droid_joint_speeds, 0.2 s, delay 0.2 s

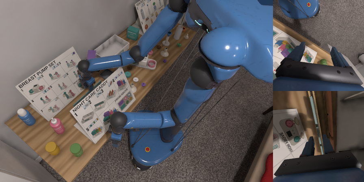R joints -11 23 64 0 -87 -39, 565 -121 96, 0 0 -100, -77 64 0, 30. L joints 9 -8 119 0 -112 -23, 376 260 183, 0 0 -100, 25 97 0, 84. Torso joints 845. Base. Camera 394 578 1131, -12 -54 -83, -99 7 10

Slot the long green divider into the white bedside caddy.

[0.01, -0.01, 0.01, 0.00, 0.00, -0.01, 0.69, -0.01, 0.00, 0.01, 0.00, 0.00, 0.01, 0.11, 0.000, 0.000, 0.000, 0.00]
